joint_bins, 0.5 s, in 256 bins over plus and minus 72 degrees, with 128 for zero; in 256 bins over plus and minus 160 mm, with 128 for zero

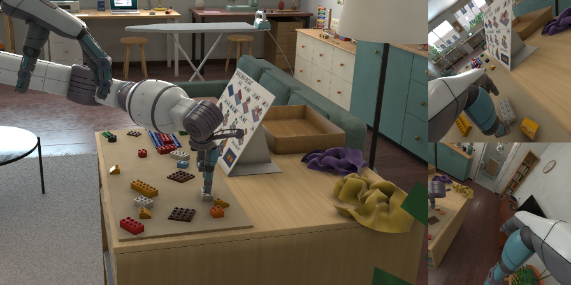R joints 108 66 -47 113 -102 101 -141, 631 -365 486, -1 -1 -100, 100 0 -1, 119, tips 21 -14 152, 30 130 154, 6 130 155. L joints 96 18 -77 60 45 -115 129, 873 190 67, 0 1 -100, 9 -100 -1, 51, tips 22 -9 153, 22 -107 155, 8 -54 93. Torso joints 490. Base. Camera 909 -1314 736, -1 94 -35, 100 2 2

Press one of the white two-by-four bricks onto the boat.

128 128 128 128 128 128 128 255 128 128 128 128 128 128 128 128 128 128 128 128 128 128 128 128 124 127 133 129 127 121 129 128 128 128 128 128 128 128
